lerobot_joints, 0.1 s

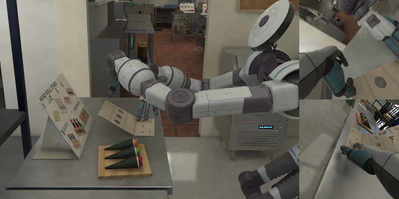R joints 79 48 -31 102 83 -87 -46, 728 -263 -6, 8 -10 -99, 17 98 -8, 59, tips 89 108 107, 47 180 115, 8 194 120. L joints 116 7 -64 63 81 -68 -46, 915 -185 123, 32 0 -95, 1 100 0, 26, tips 24 -26 133, 26 -91 135, 9 -54 92. Torso joints 282. Base. Camera 673 1485 660, 2 -95 -31, -100 -3 2
{"right_j1.pos": 79.0, "right_j2.pos": 47.8, "right_j3.pos": -31.3, "right_j4.pos": 101.7, "right_j5.pos": 83.0, "right_j6.pos": -87.3, "right_j7.pos": -45.9, "right_grip.pos": 49, "right_thumb_x.pos": 88.7, "right_thumb_y.pos": 108.0, "right_thumb_z.pos": 106.8, "right_index_x.pos": 46.8, "right_index_y.pos": 179.9, "right_index_z.pos": 114.9, "right_middle_x.pos": 8.3, "right_middle_y.pos": 194.2, "right_middle_z.pos": 120.2, "left_j1.pos": 116.2, "left_j2.pos": 7.1, "left_j3.pos": -64.2, "left_j4.pos": 63.2, "left_j5.pos": 81.1, "left_j6.pos": -68.0, "left_j7.pos": -46.4, "left_grip.pos": 22, "left_thumb_x.pos": 24.3, "left_thumb_y.pos": -26.0, "left_thumb_z.pos": 133.2, "left_index_x.pos": 25.7, "left_index_y.pos": -91.0, "left_index_z.pos": 135.1, "left_middle_x.pos": 8.6, "left_middle_y.pos": -54.3, "left_middle_z.pos": 91.5, "t1.pos": 282.1, "forward.pos": 0.0, "left.pos": 0.0, "turn_left.pos": 0.0}

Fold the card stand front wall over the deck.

{"right_j1.pos": 81.6, "right_j2.pos": 46.8, "right_j3.pos": -35.8, "right_j4.pos": 100.8, "right_j5.pos": 78.3, "right_j6.pos": -91.6, "right_j7.pos": -44.0, "right_grip.pos": 37, "right_thumb_x.pos": 88.7, "right_thumb_y.pos": 107.6, "right_thumb_z.pos": 106.5, "right_index_x.pos": 46.8, "right_index_y.pos": 179.6, "right_index_z.pos": 114.6, "right_middle_x.pos": 9.7, "right_middle_y.pos": 162.0, "right_middle_z.pos": 149.2, "left_j1.pos": 119.8, "left_j2.pos": 0.6, "left_j3.pos": -62.3, "left_j4.pos": 48.7, "left_j5.pos": 84.2, "left_j6.pos": -70.8, "left_j7.pos": -52.4, "left_grip.pos": 23, "left_thumb_x.pos": 24.4, "left_thumb_y.pos": -25.8, "left_thumb_z.pos": 133.8, "left_index_x.pos": 24.6, "left_index_y.pos": -91.0, "left_index_z.pos": 135.0, "left_middle_x.pos": 8.6, "left_middle_y.pos": -54.4, "left_middle_z.pos": 93.0, "t1.pos": 281.5, "forward.pos": 0.0, "left.pos": -0.1, "turn_left.pos": 0.0}
